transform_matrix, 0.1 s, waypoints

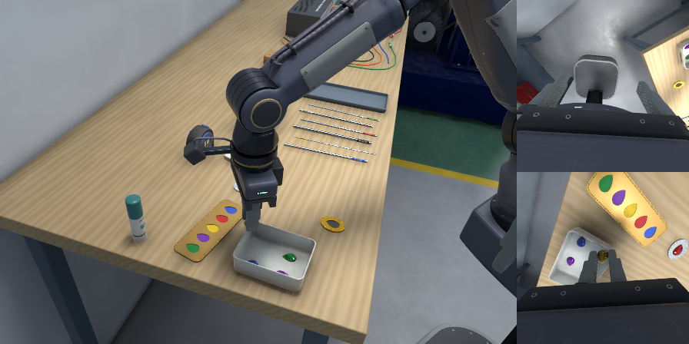R 495 -427 70, 0 0 -100, -36 -93 0, 17. L 445 -37 269, 0 0 -100, 0 -100 0, 110. Camera 787 -46 555, -49 -61 -63, -81 59 5
right matrix: 0.931 -0.364 -0.002 0.495 -0.364 -0.931 0.004 -0.427 -0.003 -0.003 -1.000 0.070; gripper: 0.017
left matrix: 1.000 -0.001 -0.002 0.445 -0.001 -1.000 0.002 -0.037 -0.002 -0.002 -1.000 0.269; gripper: 0.110

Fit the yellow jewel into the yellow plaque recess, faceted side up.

right matrix: 0.991 -0.133 -0.002 0.498 -0.133 -0.991 0.003 -0.434 -0.002 -0.003 -1.000 0.069; gripper: 0.012
left matrix: 1.000 -0.001 -0.001 0.444 -0.001 -1.000 0.001 -0.037 -0.001 -0.001 -1.000 0.269
